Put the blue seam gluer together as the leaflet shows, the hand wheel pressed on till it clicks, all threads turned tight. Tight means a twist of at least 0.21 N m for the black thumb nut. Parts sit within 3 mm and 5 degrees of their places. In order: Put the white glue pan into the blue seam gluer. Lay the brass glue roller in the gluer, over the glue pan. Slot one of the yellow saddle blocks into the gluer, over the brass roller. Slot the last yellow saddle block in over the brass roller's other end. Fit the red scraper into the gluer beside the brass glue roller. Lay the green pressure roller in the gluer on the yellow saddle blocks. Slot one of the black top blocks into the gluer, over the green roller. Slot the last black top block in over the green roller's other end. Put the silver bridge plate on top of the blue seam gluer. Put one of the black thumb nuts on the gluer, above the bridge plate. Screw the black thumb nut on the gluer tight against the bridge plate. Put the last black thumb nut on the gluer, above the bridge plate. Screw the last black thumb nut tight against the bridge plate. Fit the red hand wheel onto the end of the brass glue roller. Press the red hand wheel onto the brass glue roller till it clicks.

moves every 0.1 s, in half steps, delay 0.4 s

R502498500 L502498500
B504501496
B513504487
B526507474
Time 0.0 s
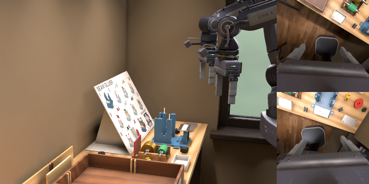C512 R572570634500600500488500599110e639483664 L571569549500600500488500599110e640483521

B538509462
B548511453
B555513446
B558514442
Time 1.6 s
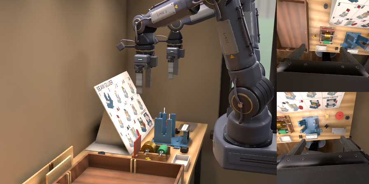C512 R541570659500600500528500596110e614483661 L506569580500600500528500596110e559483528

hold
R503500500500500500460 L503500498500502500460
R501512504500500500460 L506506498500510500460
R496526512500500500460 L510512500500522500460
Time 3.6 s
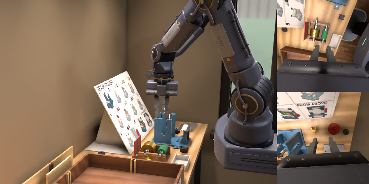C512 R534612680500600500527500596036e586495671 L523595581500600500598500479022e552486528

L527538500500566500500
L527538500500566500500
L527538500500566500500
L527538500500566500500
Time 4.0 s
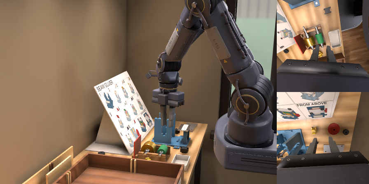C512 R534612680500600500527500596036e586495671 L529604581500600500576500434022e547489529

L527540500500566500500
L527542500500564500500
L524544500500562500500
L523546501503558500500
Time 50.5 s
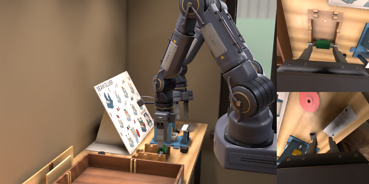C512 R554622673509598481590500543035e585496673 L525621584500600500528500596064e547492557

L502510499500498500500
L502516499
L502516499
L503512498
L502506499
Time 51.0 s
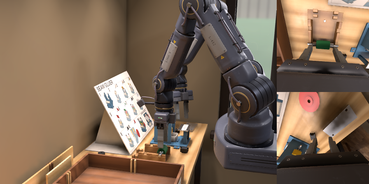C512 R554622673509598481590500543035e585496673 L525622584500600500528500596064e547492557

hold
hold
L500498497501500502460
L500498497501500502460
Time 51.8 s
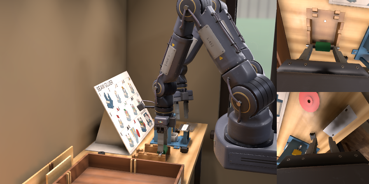C512 R554622673509598481590500543035e585496673 L525625584499600500527500596063e545494560

L502500499500500500490
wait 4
L502482499
L503462500
L505434514
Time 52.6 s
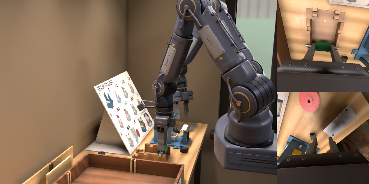C512 R554622673509598481590500543035e585496673 L525625584500600500527500596047e545494560

L506414530
L509418555
L513430577
L515438590
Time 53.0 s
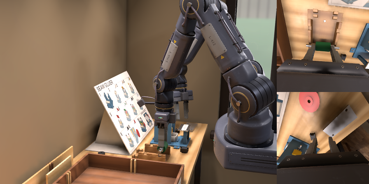C512 R554622673509598481590500543035e585496673 L525620584500600500527500596047e547492557

L516444594
L515450597
L517454596
L516462599
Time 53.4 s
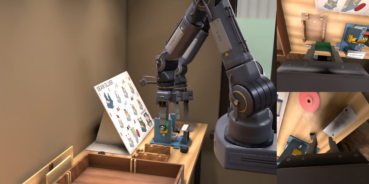C512 R554622673509598481590500543035e585496673 L527603598500600500527500596047e557486554

L517474600
L514514586
L511548563
L505556535
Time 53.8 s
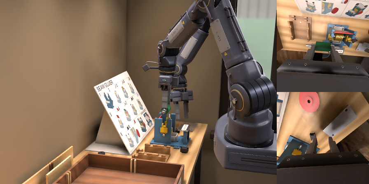C512 R554622673509598481590500543035e585496673 L530592620500600500527501596047e561487562

L503542510
L500522497
hold
hold
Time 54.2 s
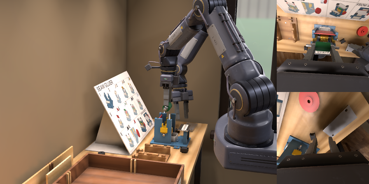C512 R554622673509598481590500543035e585496673 L533597637500600499527501596047e561494576

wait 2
L500502497
L500504497
L500506497
L502508496
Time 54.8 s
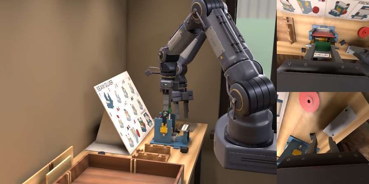C512 R554622673509598481590500543035e585496673 L533602638500600500527500596047e559497580

L502508496
L500508497
L500514497
L500520497
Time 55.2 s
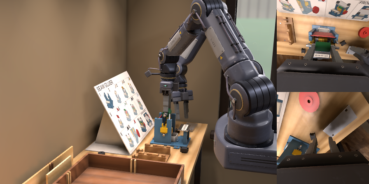C512 R554622673509598481590500543035e585496673 L532603638500600500527500596047e559498580

L500518497
L500512497
L503508498
L503508498
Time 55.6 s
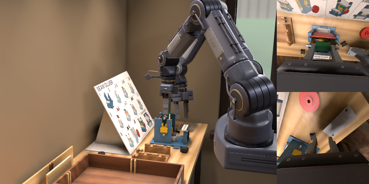C512 R554622673509598481590500543035e585496673 L532606637500600500527500596047e559499581

L502508499
L500510497
L500510497
L500510497
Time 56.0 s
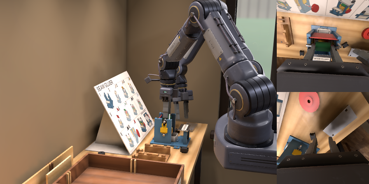C512 R554622673509598481590500543035e585496673 L533610637500600500527500596047e558500583

hold
L500500497498500501500
hold
hold
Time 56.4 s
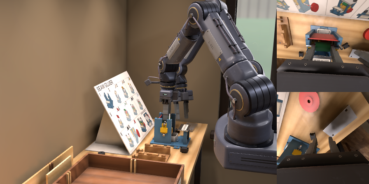C512 R554622673509598481590500543035e585496673 L532612637500600500527500596047e557501584

hold
hold
L500498497500500500510
L500498497500500500507
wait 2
L503498498
hold
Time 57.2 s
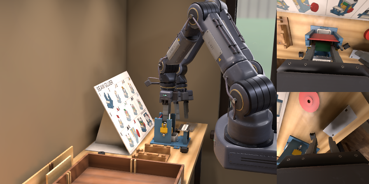C512 R554622673509598481590500543035e585496673 L532613637499600499527501596047e557502584

L502492499
L500478497
R497500492 L500454497
R488502484 L503430498
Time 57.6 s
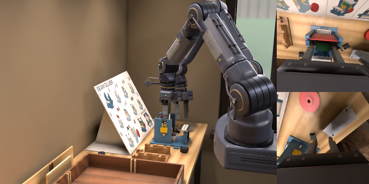C512 R554622673509598481590500543035e585496673 L532613637499600499527501596054e557502584

R476508470 L511430480500500500482
R464518457 L523454449
R467526460 L534488427500502500500
R481528477 L538518419
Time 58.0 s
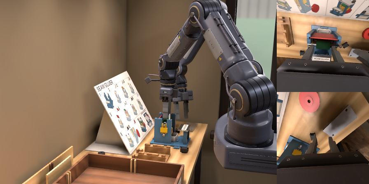C512 R554622672509598481590500543035e585496673 L532608637499600499527501596054e558500582

R494520492 L538540419499504498500
R500508497 L537550425
L533560430500502500500
L531570436
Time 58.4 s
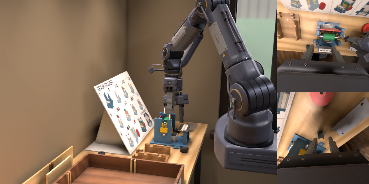C512 R547626665509598481590500543035e577499671 L537598628499600500528501596052e563491572

L523578449500502500500
L516582467
L511574480
L504552492
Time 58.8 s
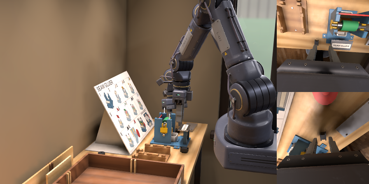C512 R546629664509598481590500543035e575501671 L544609612500600500530501595036e563489567

L500526497
L500510497
hold
hold
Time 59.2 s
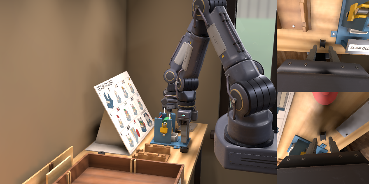C512 R546629664509598481590500543035e575501671 L548626604500600499531501595036e560495577

hold
R502508499 L502498499
R503516500
R503520500
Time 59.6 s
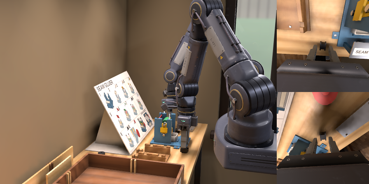C512 R546629664509598481590500543035e575501671 L548630604500600499531501595036e559498580

R502518499
R500512497
hold
hold
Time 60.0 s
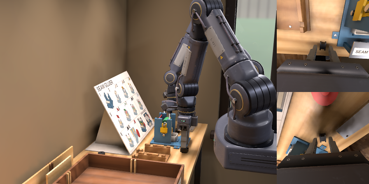C512 R546632665509598481590500543035e573502672 L548630604500600499531501595036e559498580

R503496498501500502464
R502498499
hold
hold
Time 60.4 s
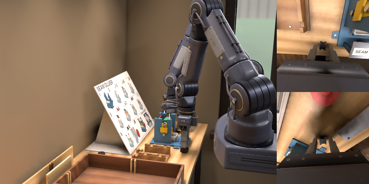C512 R546634665509598481590500543035e571504673 L548630604500600499531501595036e559498580

hold
hold
hold
hold
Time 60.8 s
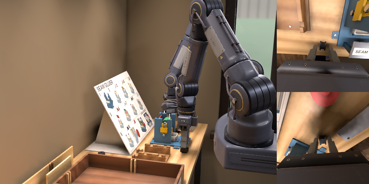C512 R546634665508598481590501543023e572504673 L548630604500600499531501595036e559498580

R500486497
R505470497502498499500
R520450501502488499500
R534434503500476500500
R542424500500462500500
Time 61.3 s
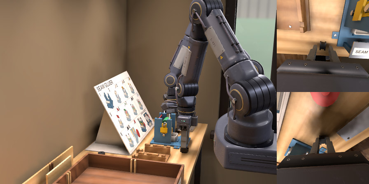C512 R546634665508598481590501543019e572504673 L548630604500600499531501595036e559498580

R535422490501452502500
R503430473502448499500
R468438459502446499500
R444446449499448498500
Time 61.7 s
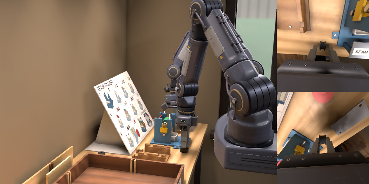C512 R551622665511598483584500555019e580497670 L548630604500600499531501595036e559498580

R437454446499454498500
R440466450499460498500
R447478457500466500500
R465496471500478500500
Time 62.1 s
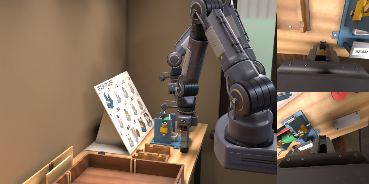C512 R549607659516598489556500583019e590489665 L548630604500600499531501595036e559498580

R485512486500490500500
R497512495
hold
hold
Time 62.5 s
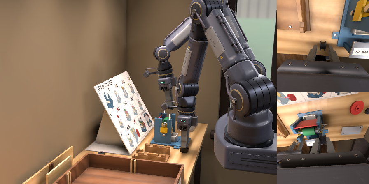C512 R537601649519598494530500595019e583490661 L548630604500600499531501595036e559498580

hold
hold
hold
hold
R502500499
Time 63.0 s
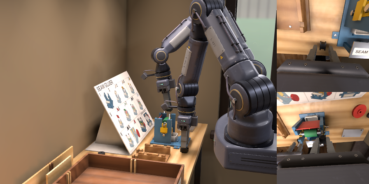C512 R536603649520598495528500596019e580492661 L548630604500600499531501595036e559498580

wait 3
R500502497 L502506499
R500504497 L502516499502500499500
R500506497 L500520497
R500508497 L500516497501502502464
R502508499 L502510499
R502508499 L502504499500500500500
R502516499 L502500499
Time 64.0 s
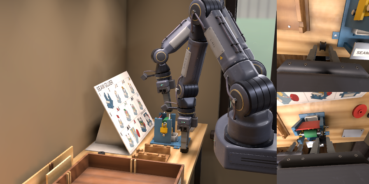C512 R536604648520598495528500596019e580492661 L548632604500600500531500595036e558499581

R503522498
R503520498
R502514499
hold
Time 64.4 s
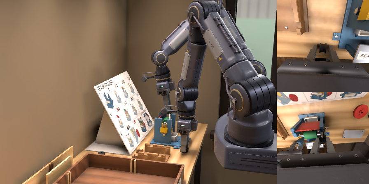C512 R535606648520598494528500596019e578493661 L548634604500600500531500595036e557501583

hold
hold
R500500497498500501510
R500500497498500501507
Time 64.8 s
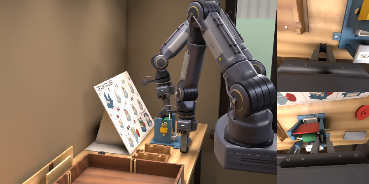C512 R536610648520598495528500596019e576494661 L548634604500600500531500595019e557501583

hold
hold
R502488499 L502490499
R502472499 L502474499
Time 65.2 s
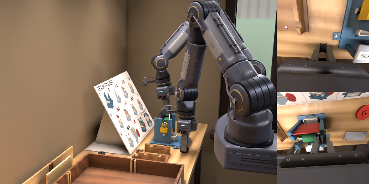C512 R535611648519598494528501596020e576495661 L548634604500600500531500595019e557501583

R504450499500498500500 L500450500
R507422500500496500500 L500424500
R523428508500482503540 L496404505
R549468524496458508540 L491398509
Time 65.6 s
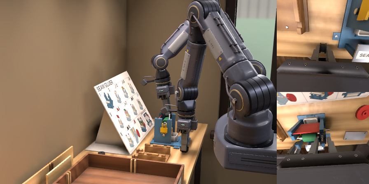C512 R535609648519598494528501596026e576494661 L548633604500600500531500595019e557500582

R568508537494440509540 L482400520500498500500
R573532541495436511540 L474408533
R569544542495436511540 L460426548500498500500
R564550545494434509500 L448448564500498500500
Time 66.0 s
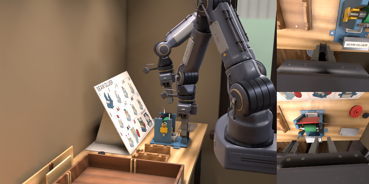C512 R539596650518598495517502599026e586489661 L547615605500600500531500595019e562491570

R556554551494434509500 L442482571500496500500
R545556556495434511500 L444516567500496500500
R534556559498436511500 L460534548
R524558564500436510500 L483536522
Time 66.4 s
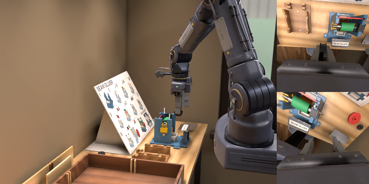C512 R554603660512599498469506595066e599487665 L540597614500600500530500595019e565485560

R517560566501438509500 L497528502
R511560561502444506500 L500512497
R507554544502458506500
R505542524501478504500
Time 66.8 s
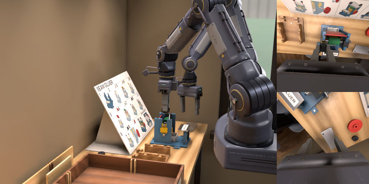C512 R563617673505600499427504568070e600489671 L530601627500600500528500596019e558492571

R502524506
R500510500
hold
hold
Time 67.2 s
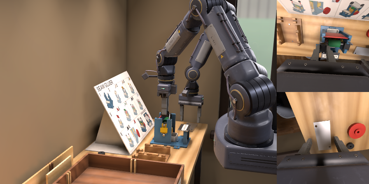C512 R565630685500600500407500537070e596498682 L529603627500600500528500596019e557494573

hold
R500506497500498500500 L502504499
R499514498502498499500 L500508497
R500518500 L500508497
R500518497500500500460 L500508497
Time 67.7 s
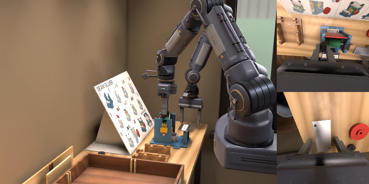C512 R565632685500600500407500536070e593500684 L529603627500600500528500596019e557494573

R500510497500500500460 L502508499
R503502498500500500460 L502510499
L500516497
L502522496
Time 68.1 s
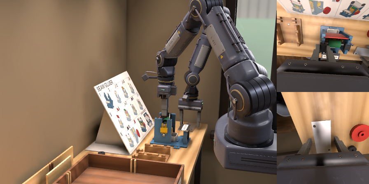C512 R565635685500600500406500535070e590502684 L529605627500600500528500596019e557495574

R500498497500500500460 L500520497
R500498497500500500490 L502514499
R500498497500500500490 L502508499
R500498497500500500490
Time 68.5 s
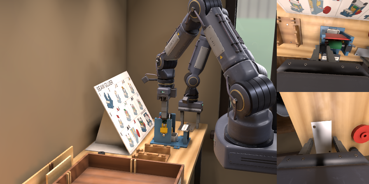C512 R565636685500600500406500535056e589503685 L529608627500600500528500596019e556496575

hold
hold
hold
hold
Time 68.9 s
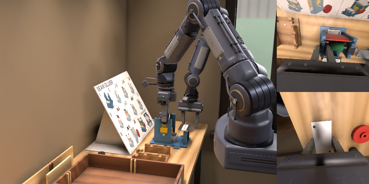C512 R565636685500600500406500535053e589503685 L529611627500600500528500596019e555497577

L500500497500500500510
R502498499 L500500497500500500507
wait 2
R500490497 L502490499
R500476497 L502474499
R502452496 L500446497
R498424494 L502418496
